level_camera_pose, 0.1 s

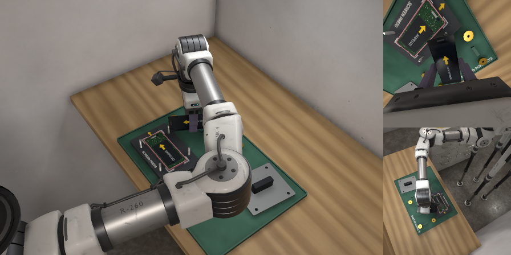R 4 741 723, 0 100 0, -12 0 99, 53. Base. Camera 819, 0 73 68, 100 -1 0
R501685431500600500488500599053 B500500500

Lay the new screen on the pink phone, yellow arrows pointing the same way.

R494685425500600500527500596047
